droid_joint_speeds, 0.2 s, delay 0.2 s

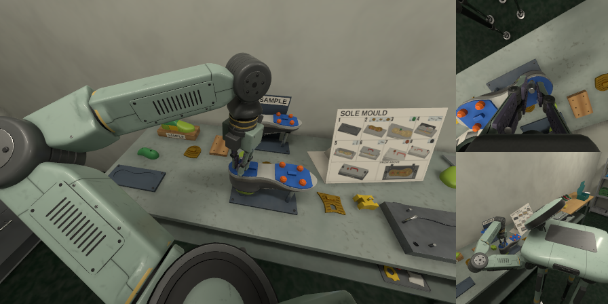R joints -52 112 61 129 54 97 -35, 513 -110 1004, 0 0 -100, 76 65 0, 17. Torso joints 618. Base. Head -12 45. Camera 236 -17 1350, 69 -15 -71, -21 -98 0

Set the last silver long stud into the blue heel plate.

[0.02, -0.03, 0.02, 0.02, 0.03, 0.00, 0.04, 1.00, -0.002, 0.000, 0.000, 0.00, 0.00, 0.00]
